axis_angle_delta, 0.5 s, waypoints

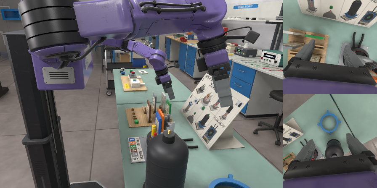R 532 -416 395, 32 -12 -94, -35 -94 0, 94. L 534 81 195, 37 1 -93, 3 -100 0, 86. Base. Camera 250 -860 583, 13 92 -38, 99 -13 2

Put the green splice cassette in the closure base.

right position: 0.0 0.0 0.0; rotation: -0.89 0.27 -0.37 0.1
left position: 2.6 6.3 -4.4; rotation: 0.06 -0.93 0.35 1.2
base: 0.0 0.0 0.0
